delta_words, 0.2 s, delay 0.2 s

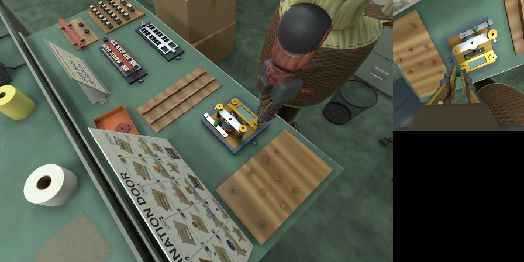R 176 507 318, 1 100 0, -31 0 95, 12. Base. Camera 635, -4 88 47, 100 4 0

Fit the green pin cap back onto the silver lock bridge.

R left 66 up 2 away 15 ccw 15 close 12 B500500500
